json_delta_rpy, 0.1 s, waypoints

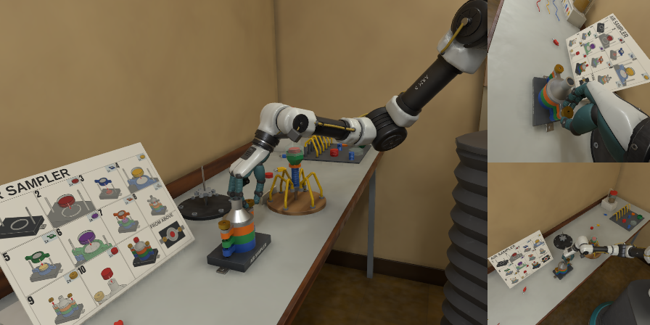R 483 -418 114, -1 -1 -100, 100 9 -1, 19, tips 14 30 124, 24 64 125, 6 65 125, -10 43 56, -22 42 51. Base. Camera 796 371 461, -35 -90 -28, -92 38 -7

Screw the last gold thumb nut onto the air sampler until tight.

{"arm": {"position": {"x": -0.1, "y": -0.2, "z": 1.2}, "rotation": {"roll": 0.1, "pitch": -0.5, "yaw": -19.4}, "grip": 0.05, "thumb": {"thumb_x": 0.9, "thumb_y": 13.1, "thumb_z": -3.5}, "index": {"index_x": -0.1, "index_y": -3.7, "index_z": -1.2}, "middle": {"middle_x": -0.2, "middle_y": -8.1, "middle_z": -3.0}, "ring": {"ring_x": -0.2, "ring_y": 0.3, "ring_z": -0.2}, "little": {"little_x": 0.8, "little_y": -1.0, "little_z": 0.9}}, "base": {"forward": -0.3, "left": -0.1, "turn_left": 0.0}}
